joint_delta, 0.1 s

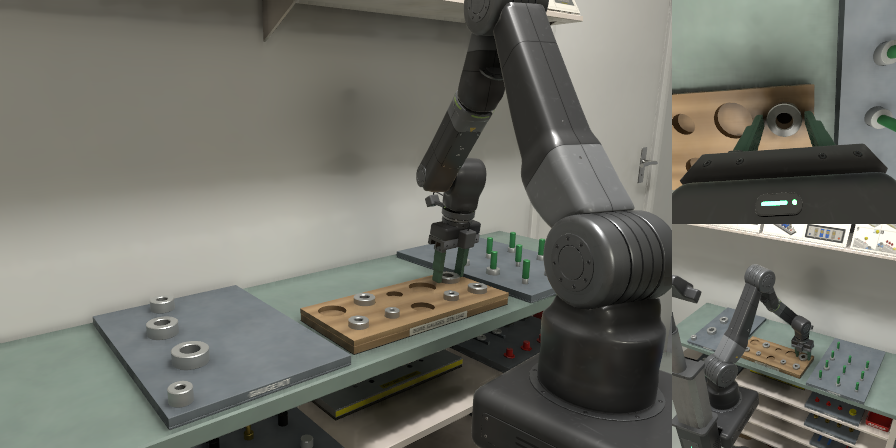R joints 22 43 95 4 34 -20, 490 -239 42, 14 -1 -99, -9 -100 0, 58. Torso joints 501. Base. Camera -213 694 420, 74 -64 -23, -65 -76 0

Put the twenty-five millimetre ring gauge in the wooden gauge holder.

R501497499500505499505 B500500500
